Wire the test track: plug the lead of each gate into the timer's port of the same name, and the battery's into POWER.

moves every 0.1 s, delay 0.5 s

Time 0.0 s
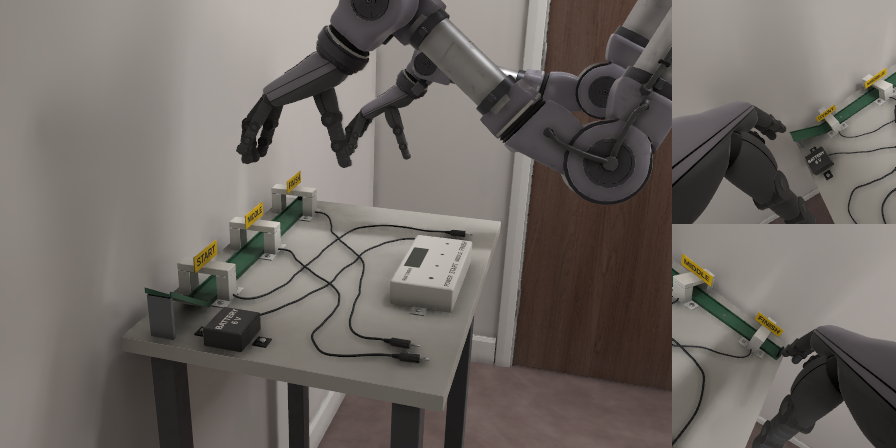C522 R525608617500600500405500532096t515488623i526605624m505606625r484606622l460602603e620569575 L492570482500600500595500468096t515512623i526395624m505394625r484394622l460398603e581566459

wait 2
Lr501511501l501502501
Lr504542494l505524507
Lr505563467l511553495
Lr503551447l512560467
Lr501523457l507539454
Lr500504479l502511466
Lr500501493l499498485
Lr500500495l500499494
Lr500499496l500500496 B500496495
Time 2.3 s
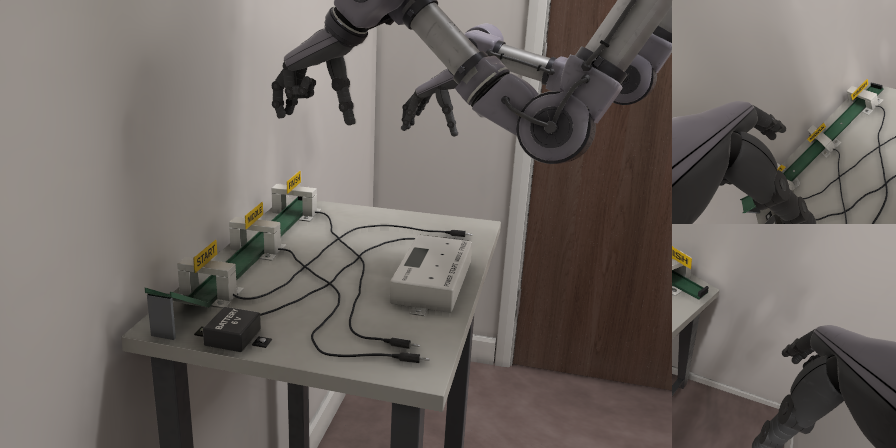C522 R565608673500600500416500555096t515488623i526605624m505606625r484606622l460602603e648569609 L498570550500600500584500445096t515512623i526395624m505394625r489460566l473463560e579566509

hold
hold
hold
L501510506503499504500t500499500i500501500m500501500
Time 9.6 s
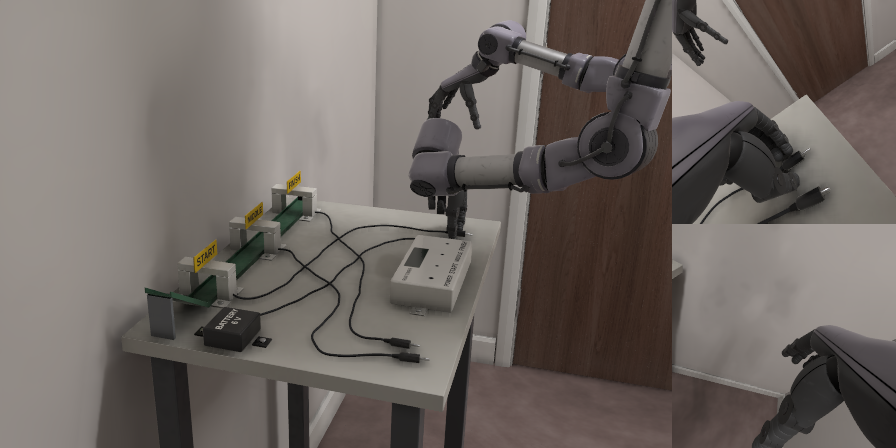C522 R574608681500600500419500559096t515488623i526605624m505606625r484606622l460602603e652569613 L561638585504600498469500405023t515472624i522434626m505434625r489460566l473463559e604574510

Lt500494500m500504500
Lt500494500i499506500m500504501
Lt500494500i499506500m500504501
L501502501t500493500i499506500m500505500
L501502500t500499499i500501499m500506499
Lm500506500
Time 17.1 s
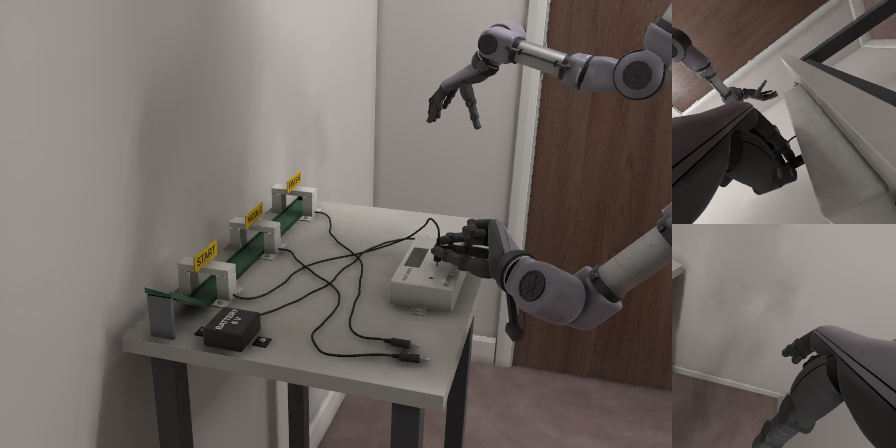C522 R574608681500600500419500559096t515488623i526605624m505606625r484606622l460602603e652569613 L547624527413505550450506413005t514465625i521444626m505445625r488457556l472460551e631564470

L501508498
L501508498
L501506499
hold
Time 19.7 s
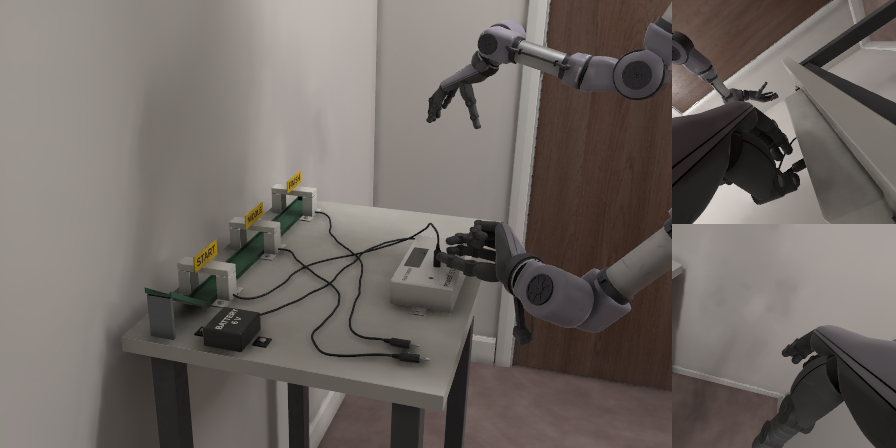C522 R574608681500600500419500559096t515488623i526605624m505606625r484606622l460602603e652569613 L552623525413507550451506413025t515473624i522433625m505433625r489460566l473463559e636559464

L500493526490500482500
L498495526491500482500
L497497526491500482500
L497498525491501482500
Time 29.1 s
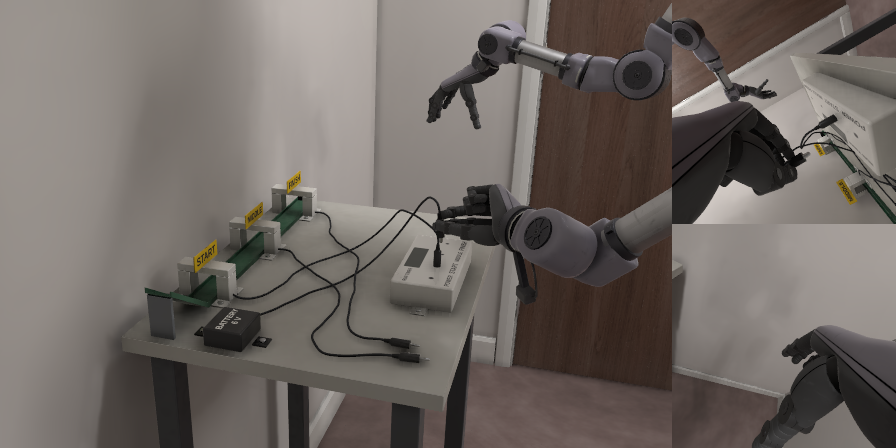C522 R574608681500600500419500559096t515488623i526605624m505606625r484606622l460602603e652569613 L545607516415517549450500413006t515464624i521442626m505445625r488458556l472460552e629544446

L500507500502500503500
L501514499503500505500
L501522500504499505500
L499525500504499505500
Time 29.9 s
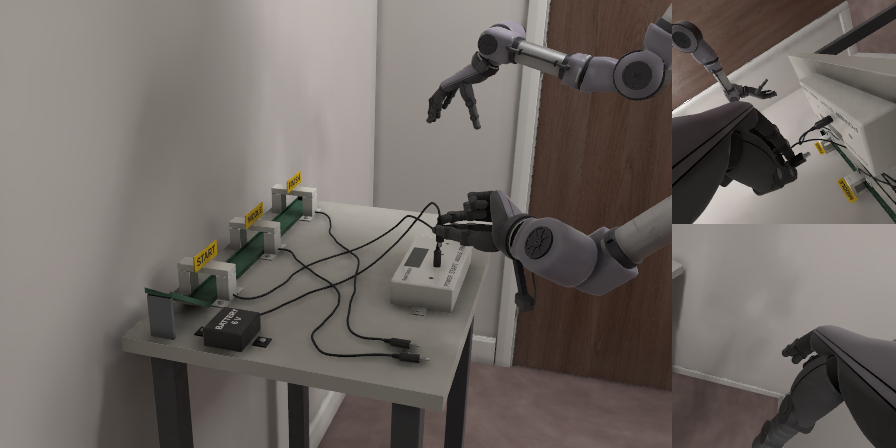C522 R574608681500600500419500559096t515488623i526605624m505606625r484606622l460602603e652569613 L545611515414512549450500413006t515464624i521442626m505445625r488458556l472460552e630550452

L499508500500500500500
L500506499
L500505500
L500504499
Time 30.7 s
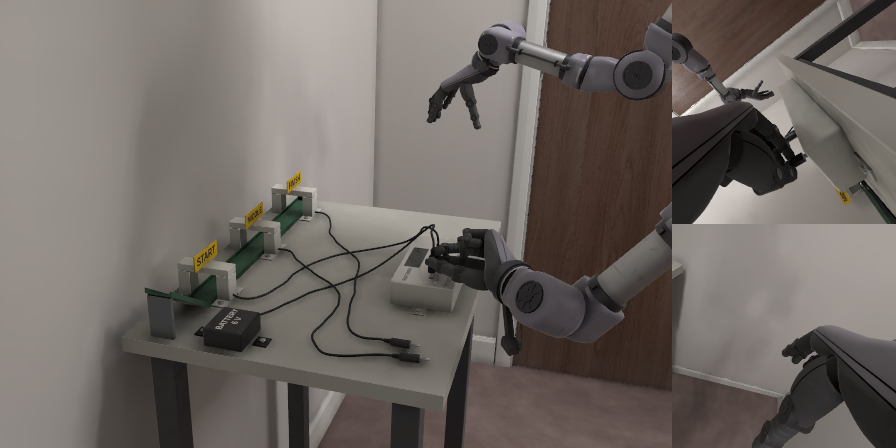C522 R574608681500600500419500559096t515488623i526605624m505606625r484606622l460602603e652569613 L543623516413504550450502413006t515464624i521442626m505445625r488458556l472460552e626561465

L501504499t504472488i499516494m500512494r500499500
L501505499
L500505499t504472487i499517493m500513493
L500505498
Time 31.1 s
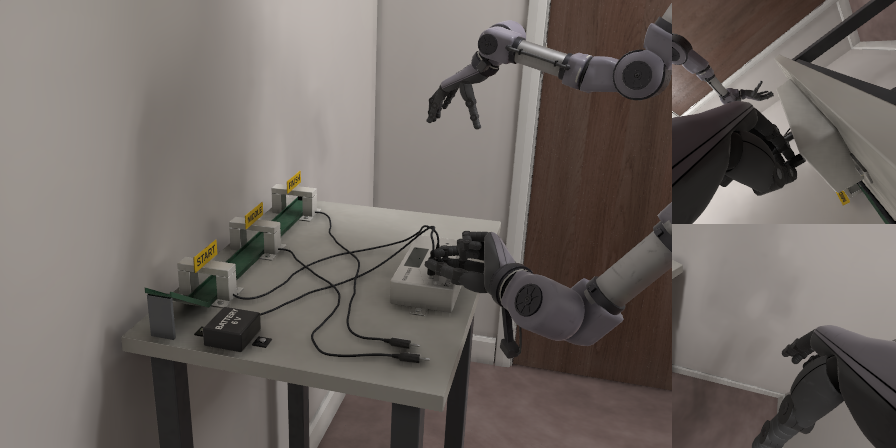C522 R574608681500600500419500559096t515488623i526605624m505606625r484606622l460602603e652569613 L543624516413504550450502413006t515464624i521442626m505445625r488458556l472460552e626561465

L501506498
L501507498
L501507497
L500505498
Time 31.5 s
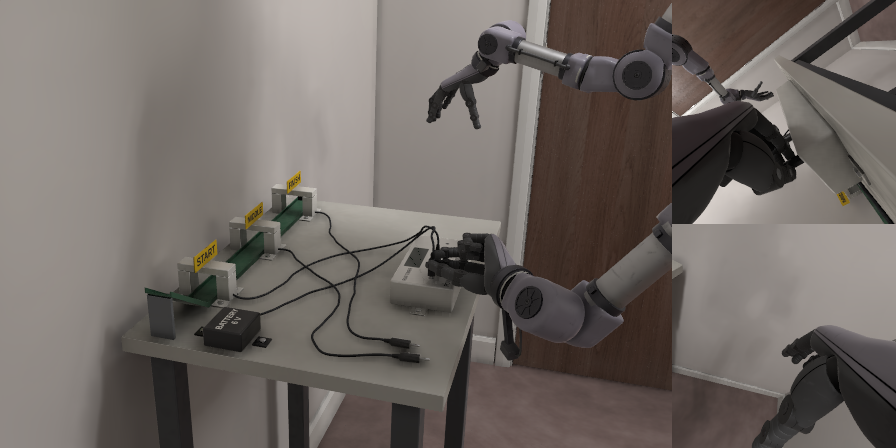C522 R574608681500600500419500559096t515488623i526605624m505606625r484606622l460602603e652569613 L543625516413504550450502413005t514463624i521443626m505445625r488457556l472460551e626562466

L501505497
L501505498
L501505498
hold
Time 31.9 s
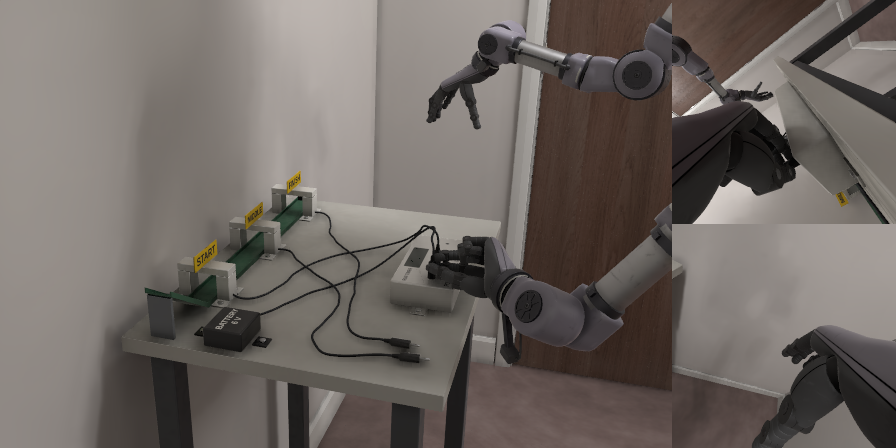C522 R574608681500600500419500559096t515488623i526605624m505606625r484606622l460602603e652569613 L543626516413504550450502413004t513463624i521442626m505445625r488457556l472460551e625563467

hold
L500502499t504475490i499515494m500512494
L500500499t504477491m500511495
L499498500t504479492i499514495m500510495
L499498500t503480492i499513495
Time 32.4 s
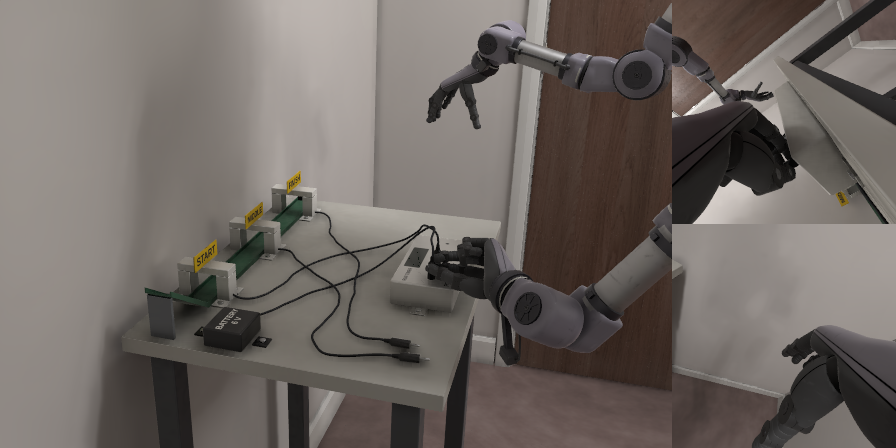C522 R574608681500600500419500559096t515488623i526605624m505606625r484606622l460602603e652569613 L543626516413503550450502413004t513463624i521442626m505445625r488457556l472460551e625563467

L499498500m500509496
Lt502480493
Lt502481493
Li499512496
Lt502481493m500508496
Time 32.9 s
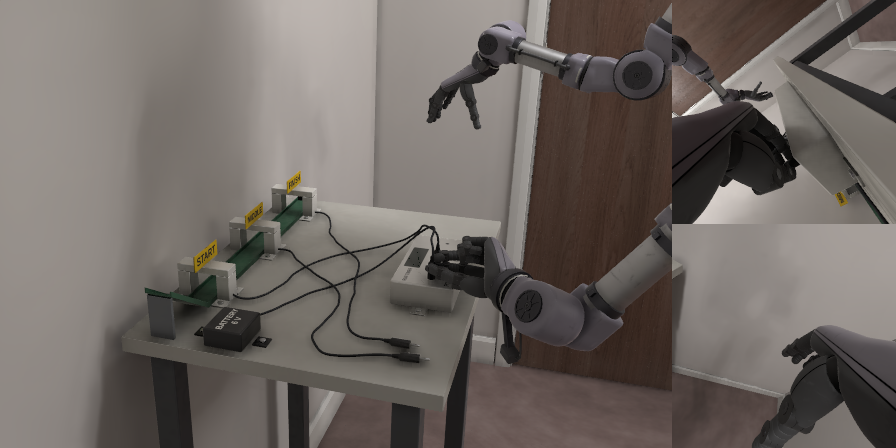C522 R574608681500600500419500559096t515488623i526605624m505606625r484606622l460602603e652569613 L543626516413505550450502413005t515464624i521442626m505445625r488457556l472460551e625562466

Lt501487495i499507497m500504497r500501502l500501502
L499500500t500499498i500499498m500495499r500503506l501503505
Lt500507500i501493499m500490500r500501507l500501505
L502499498t500509501i501492500m500490501r500502507l501502506
L510496493t500509501i501493500m500493501r500501505l500501505
L518491487500500498500t500504500i500497500
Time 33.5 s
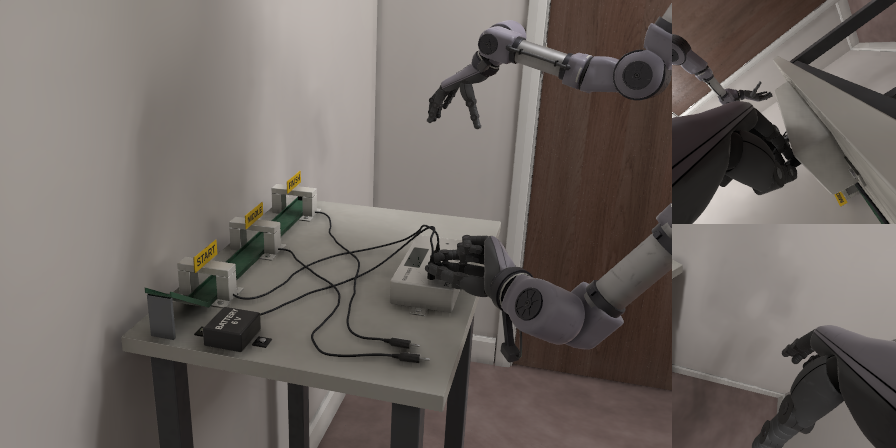C522 R574608681500600500419500559096t515488623i526605624m505606625r484606622l460602603e652569613 L543625516413505550450502413005t515464624i521442626m505445625r488457556l472460551e625562466

L517484480499503489500
L509480475499507480500t500499500i500501500
L496481473499511475500
L486486474498512473500
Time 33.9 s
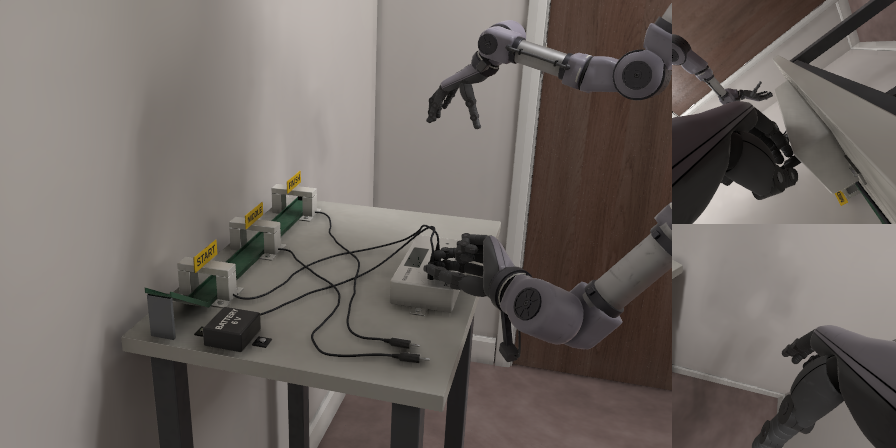C522 R574608681500600500419500559096t515488623i526605624m505606625r484606622l460602603e652569613 L543625515413504550450502413021t515471625i522435625m505435625r489459564l473462557e626561465

L481491475494512472500
L479494477491510472500
L477495479487508472500
L477497483483505474500
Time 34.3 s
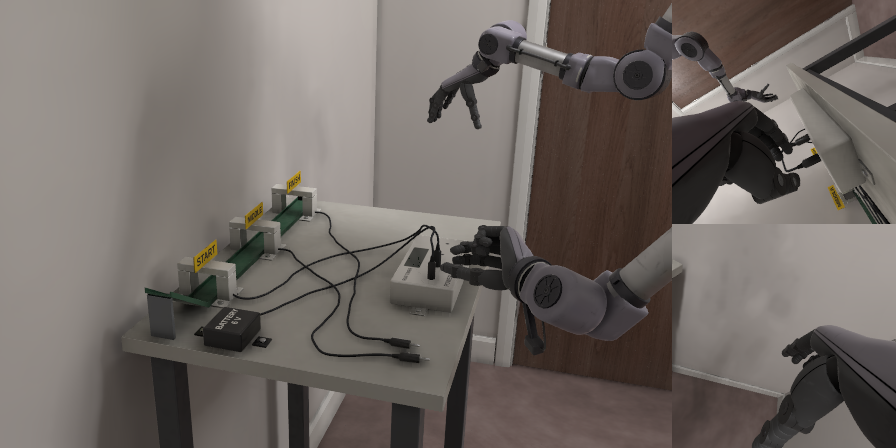C522 R574608681500600500419500559096t515488623i526605624m505606625r484606622l460602603e652569613 L549619507419521555446511416024t515473624i522434625m505434625r489460566l473463560e625549450

L478500486480502476500
L479502487479499477500
L479504488478496478500
L479506489477494478500
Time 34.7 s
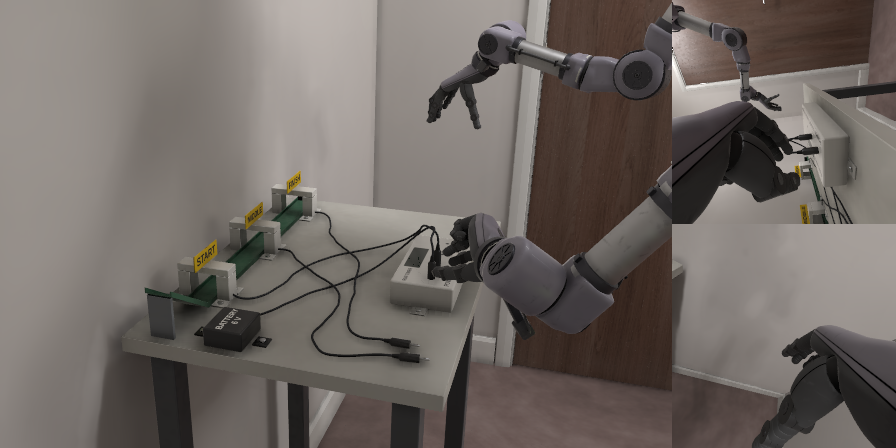C522 R574608681500600500419500559096t515488623i526605624m505606625r484606622l460602603e652569613 L542617497444555562441526423024t515472625i522434625m505434625r489460566l473463560e608540443

L481510491477492480500
L482513491477491481500
L484519492480491482500
L487523494484492485500
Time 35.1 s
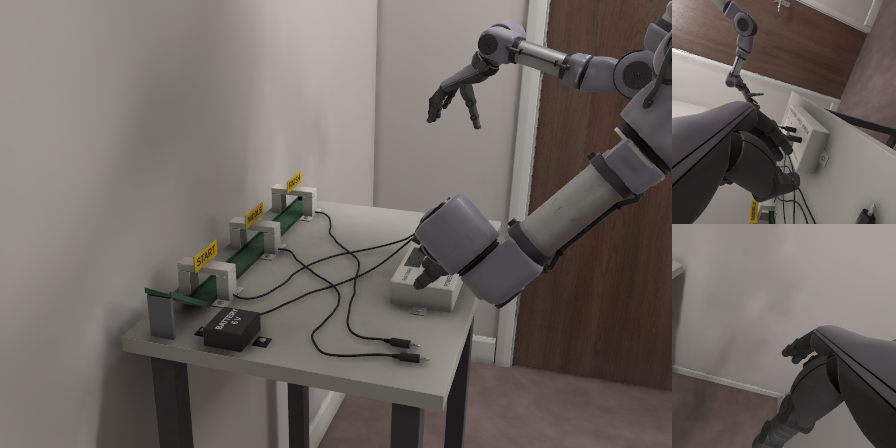C522 R574608681500600500419500559096t515488623i526605624m505606625r484606622l460602603e652569613 L534618491469585542448522418023t515472625i522434625m505434625r489460566l473463560e594535444

L492525496490495490500
L497523498
L500514499499500499500
hold
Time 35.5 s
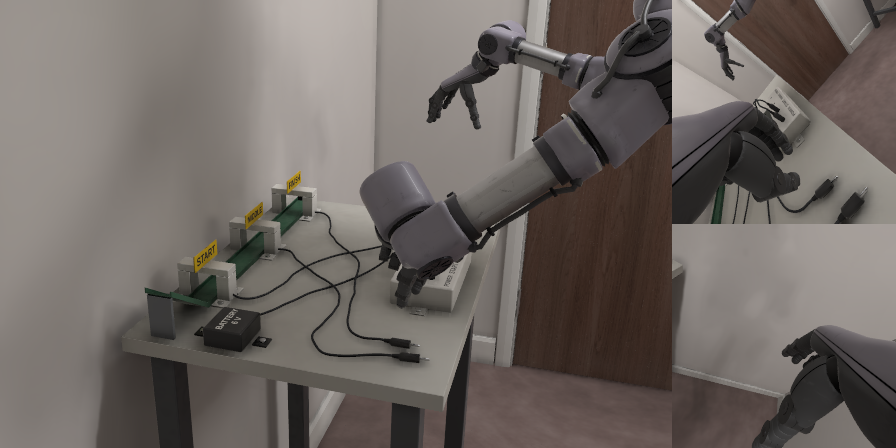C522 R574608681500600500419500559096t515488623i526605624m505606625r484606622l460602603e652569613 L527623485492599510462507408023t515472625i522434625m505434625r489460566l473463560e584540453

hold
hold
L499505499500499500500
L499509499500498500500
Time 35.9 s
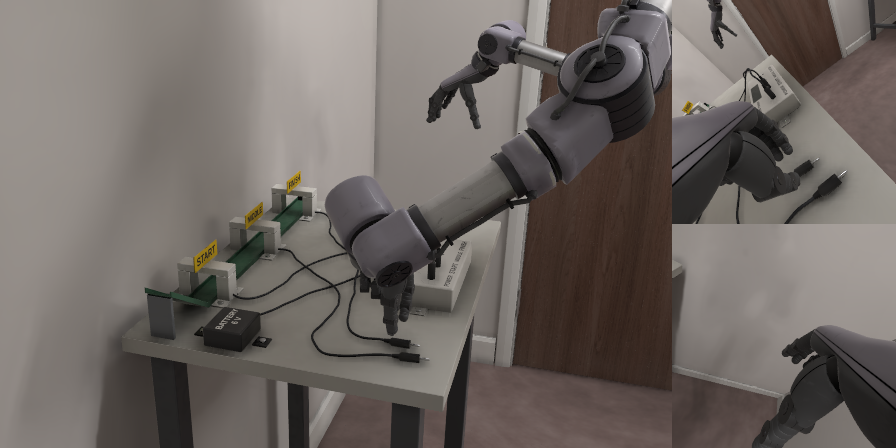C522 R574608681500600500419500559096t515488623i526605624m505606625r484606622l460602603e652569613 L525633483504600499468500405023t515472625i522434625m505434625r489460566l473463560e578547463

L499511500
L499510499499499501500
L499509500
L500506500
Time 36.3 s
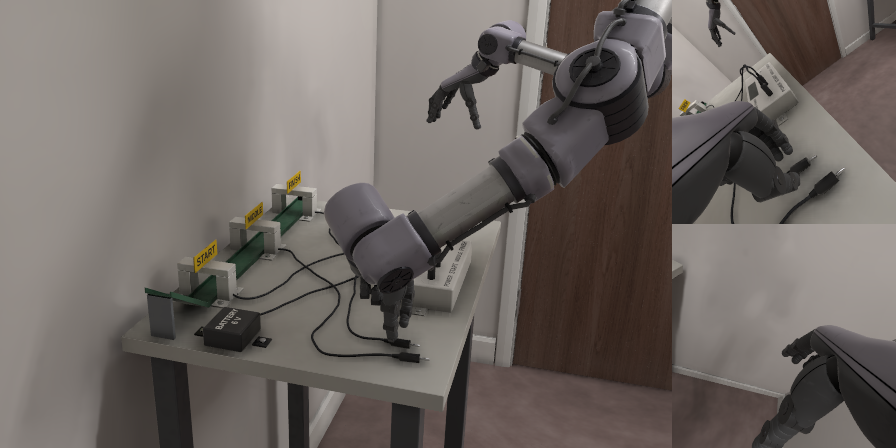C522 R574608681500600500419500559096t515488623i526605624m505606625r484606622l460602603e652569613 L524633483504600499468500405023t515472625i522434625m505434625r489460566l473463560e578547463

hold
L501502500500500500500
L501502500
Lt499500500m500501501
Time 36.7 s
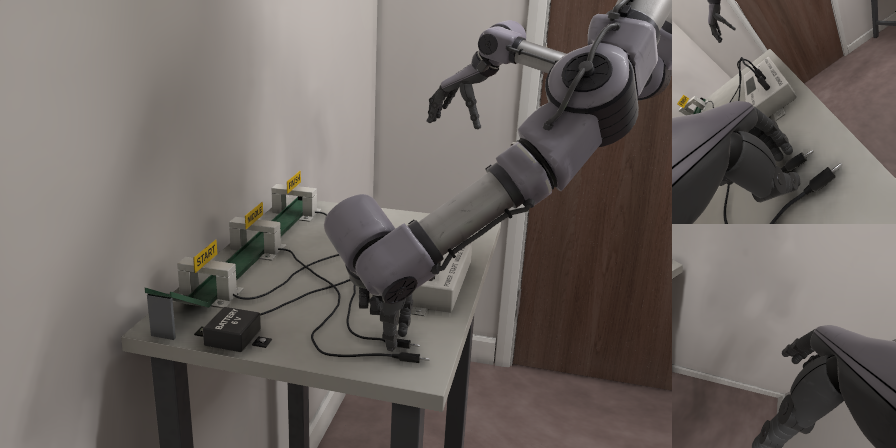C522 R574608681500600500419500559096t515488623i526605624m505606625r484606622l460602603e652569613 L524637483504600498470499405023t515472625i522434625m505434625r489460566l473463560e577549467

Lt499498500i500501500
Lt499495500i500504500m500504500
L501502500m500505500
Lt500494500i500504500m500505500
Lt500494500i500504500m500505500
L501502502t500493499i500504500m500505500
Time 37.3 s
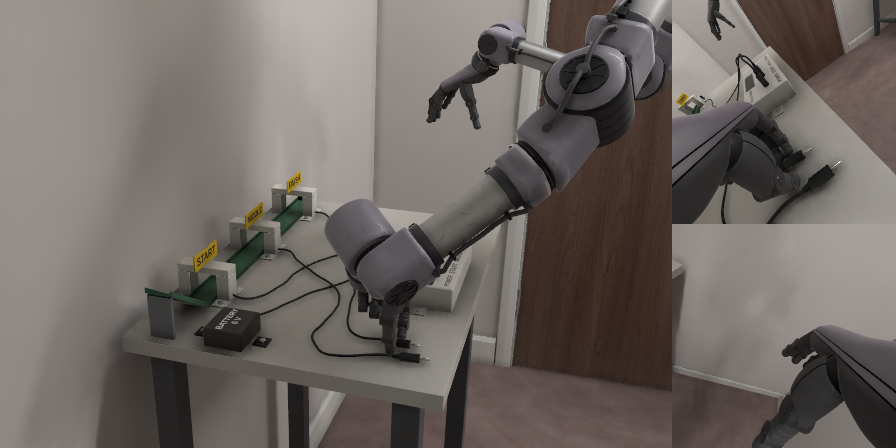C522 R574608681500600500419500559096t515488623i526605624m505606625r484606622l460602603e652569613 L524638483504600498470500404023t515472625i522434625m505434625r489460566l473463560e577549467

Lt500492499i500505500m500505500
Lt500493499i500505500m500505500
Lt500497499i500501500m500501500
Lt501491497i500503498m500502498r500500499l500500499
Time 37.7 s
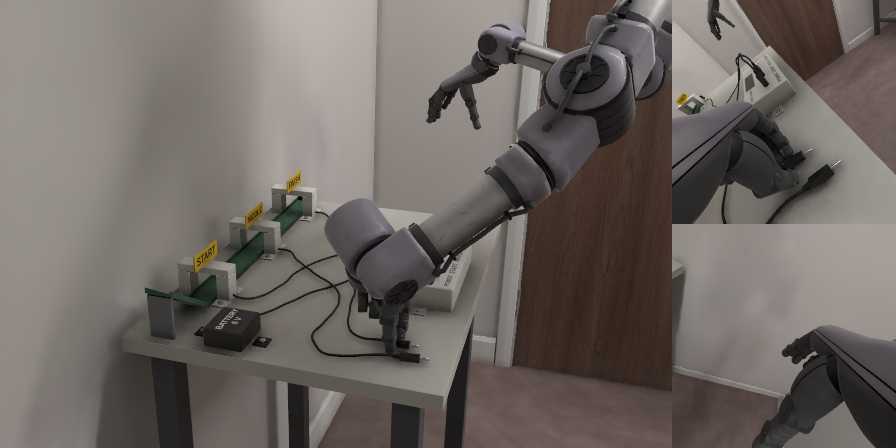C522 R574608681500600500419500559096t515488623i526605624m505606625r484606622l460602603e652569613 L524638483503600498471499404014t515468625i522439625m505440625r489460566l473463560e577549467

Lt502484494i500506497m500505497r500500497l500500497
Lt502481493i499509497m500507496
Lr500500497l500500497
Lr500500497l500500498
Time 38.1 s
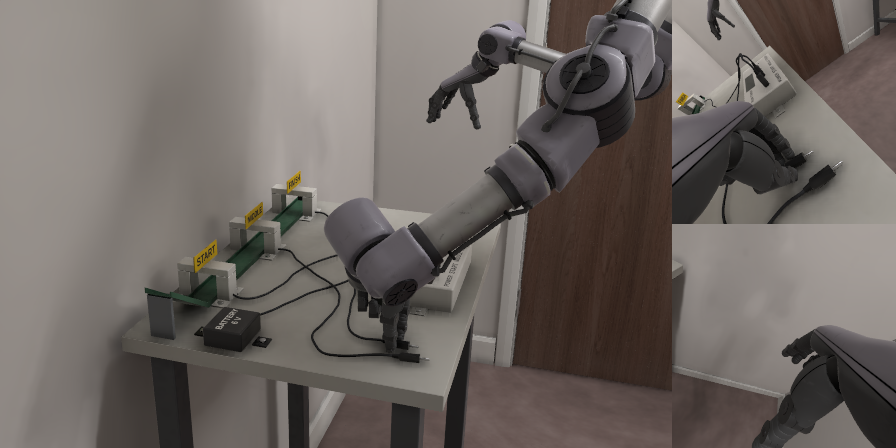C522 R574608681500600500419500559096t515488623i526605624m505606625r484606622l460602603e652569613 L524638483503600498470499404008t515466625i521442626m505444626r489460566l473463560e577549467

Ll500500498
L502500500r500500497l500500498
L502498500
L501495500m500508497r500499497l500499498
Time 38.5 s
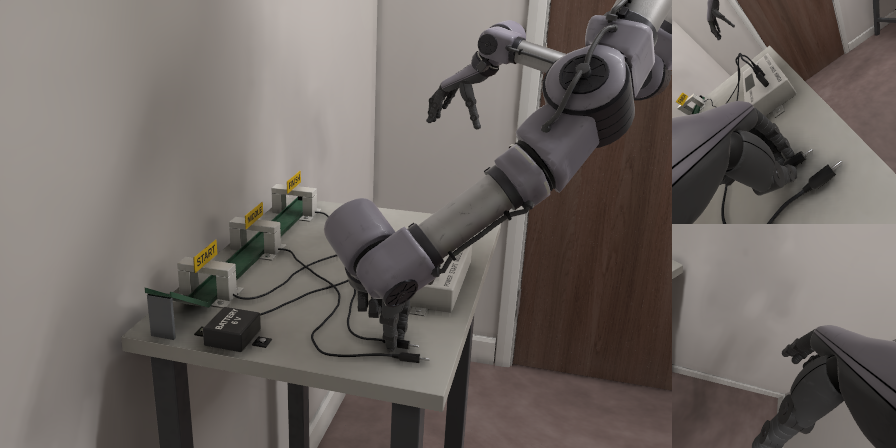C522 R574608681500600500419500559096t515488623i526605624m505606625r484606622l460602603e652569613 L524638483503600498471499404006t515464624i521441625m505444625r489460563l473463557e577549467

L499491500
L499487500
L500485500t502483494r500499498l500499498
L500485499
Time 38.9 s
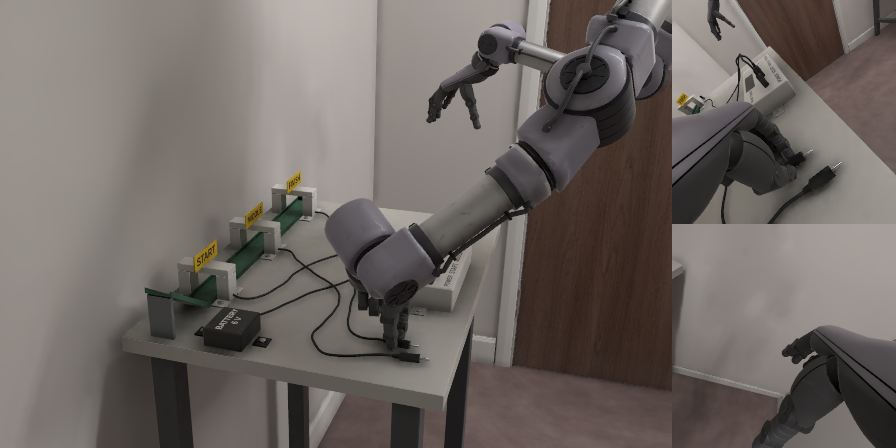C522 R574608681500600500419500559096t515488623i526605624m505606625r484606622l460602603e652569613 L524638483504600498470499404006t515463624i521441626m505444625r489460559l473463554e577549466

L500486500
L500491500m500508496r500499499l500499499
hold
hold
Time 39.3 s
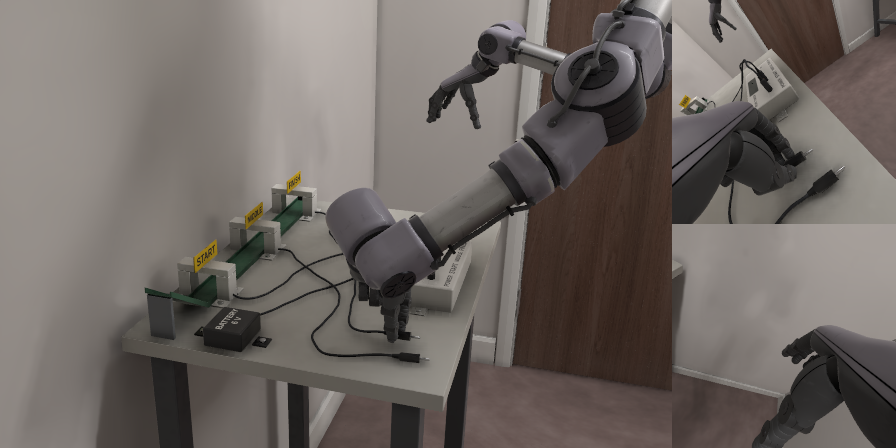C522 R574608681500600500419500559096t515488623i526605624m505606625r484606622l460602603e652569613 L524633483503600498470499404006t515463624i521441626m505444625r488459557l473462553e579547462

hold
hold
hold
L500489501501501501500
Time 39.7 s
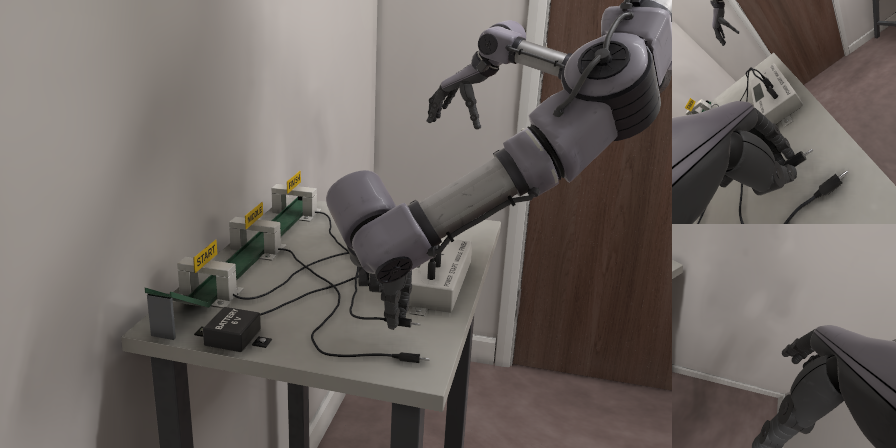C522 R574608681500600500419500559096t515488623i526605624m505606625r484606622l460602603e652569613 L524629483503600498470499404006t515463624i521441626m505444625r488457555l472460551e580545459

L501477504503502502500
L503466510506506505500
L506462520510509506500
L509463532515512508500
L510468540518513510500
L511475544520511512500
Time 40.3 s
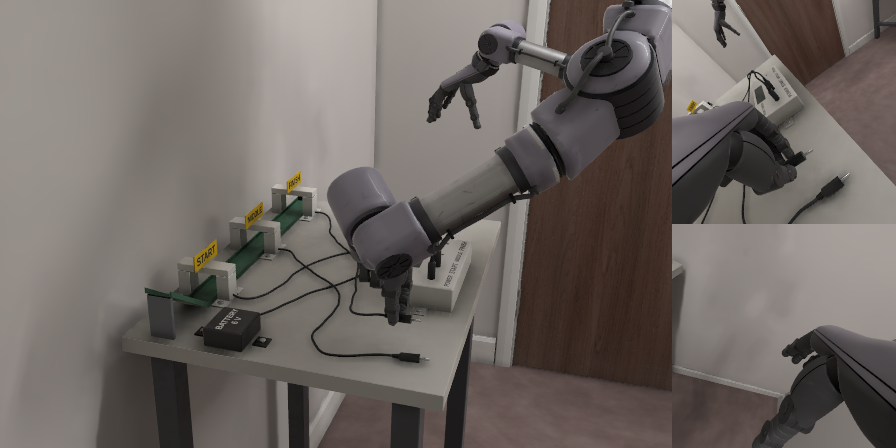C522 R574608681500600500419500559096t515488623i526605624m505606625r484606622l460602603e652569613 L524625484502600500469500405006t515463624i521441626m505444625r488457555l472460551e581542456

L511480544520508514500
L511484541519504517500
L512487539518501519500
L515492537517498521500
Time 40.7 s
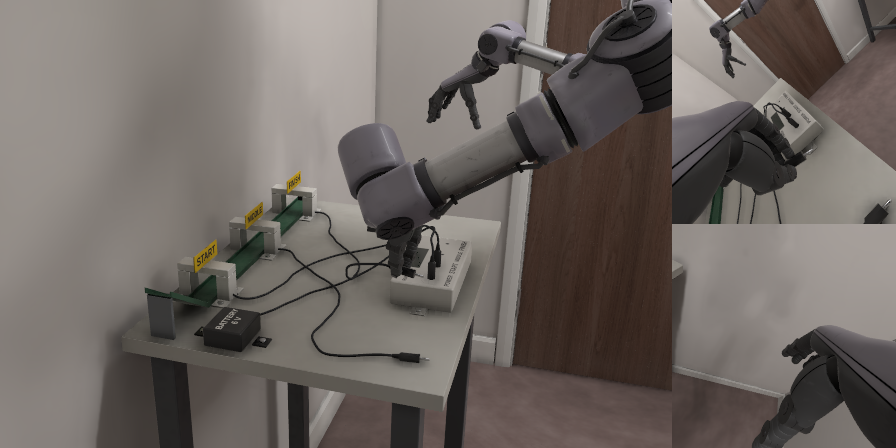C522 R574608681500600500419500559096t515488623i526605624m505606625r484606622l460602603e652569613 L527610496492598518454513412006t515463624i521441626m505444625r488457555l472460551e584533447

L518497534515495522500
L521501532512493523500
L522503529510493523500
L523505528509493523500
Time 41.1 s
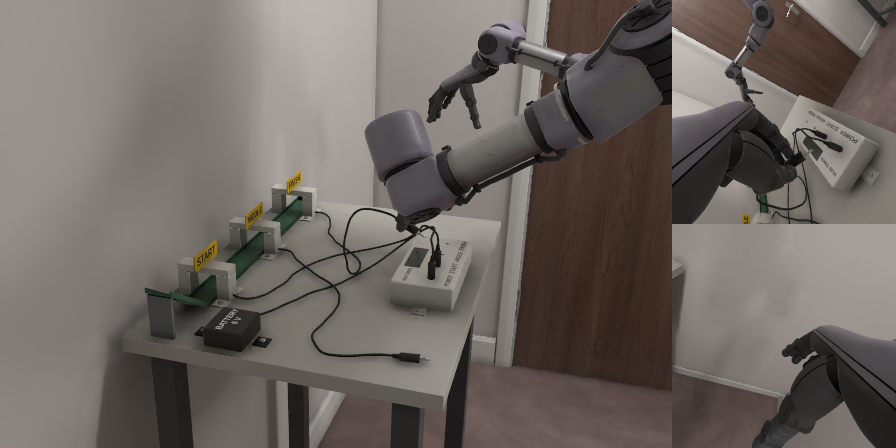C522 R574608681500600500419500559096t515488623i526605624m505606625r484606622l460602603e652569613 L531602515473586544443523421006t515463624i521441626m505444625r488457555l472460551e589530443

L524507527509492524500
L525508528508492524500
L526509528506492524500
L524509527505494521500
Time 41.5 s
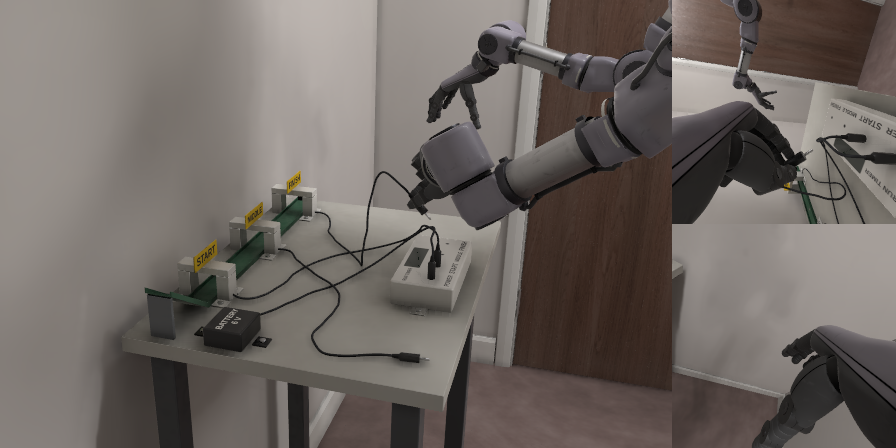C522 R574608681500600500419500559096t515488623i526605624m505606625r484606622l460602603e652569613 L538601528445564554443519420006t515463624i521441626m505444625r488457555l472460551e603536442

L524509525504495518500
L521508522503497513500
L517506518501499507500
L509504509
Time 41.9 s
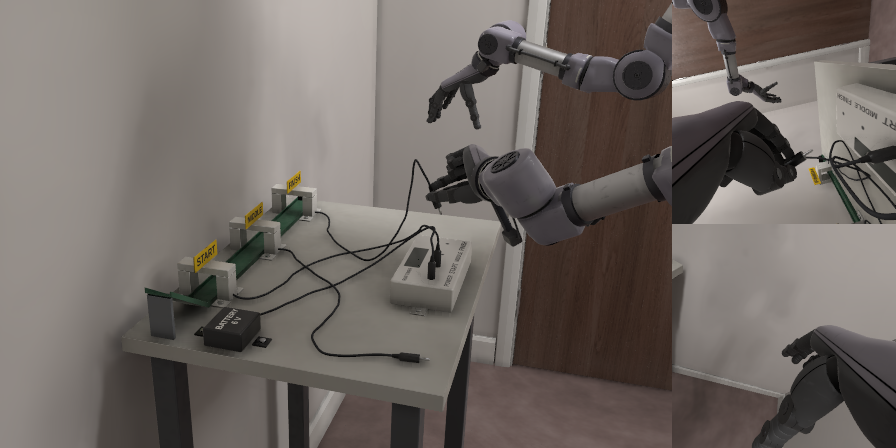C522 R574608681500600500419500559096t515488623i526605624m505606625r484606622l460602603e652569613 L547603539422536552448509415006t515463624i521441626m505444625r488457555l472460551e629552453

L503501503500501501500
hold
L500500500
hold
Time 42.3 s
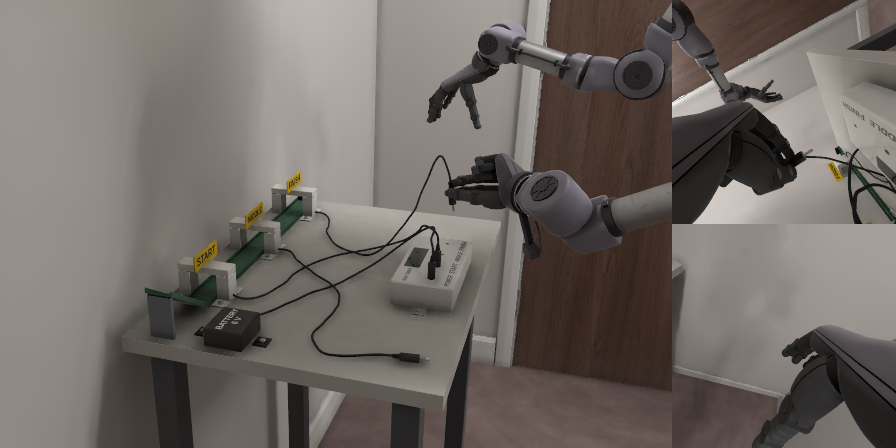C522 R574608681500600500419500559096t515488623i526605624m505606625r484606622l460602603e652569613 L555606549414518549451503413006t515463624i521441626m505444625r488457555l472460551e645559468

L500501500
L500507499501500502500
L501514499502500504500
L501521500502500506500
L500525501502500507500
